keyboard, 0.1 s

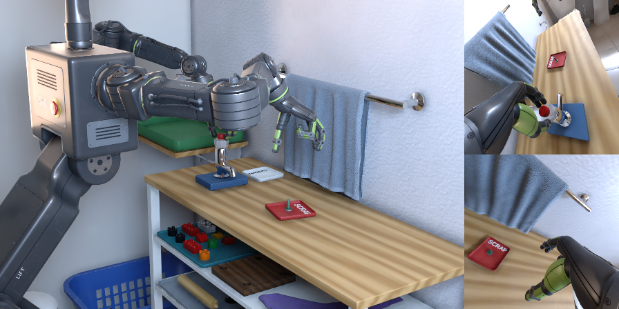R 158 459 1668, -1 100 1, 96 1 29, 93, tips 15 -7 124, 24 101 125, 7 101 126, -10 40 66, -22 39 60. L -34 525 2046, 0 100 2, -86 -1 51, 32, tips 15 -23 124, 24 -70 125, 6 -71 126, -10 -40 66, -22 -39 59. Base. Camera 681, 0 28 96, 100 0 0

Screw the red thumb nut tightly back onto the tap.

R> x1 L> q6 x1
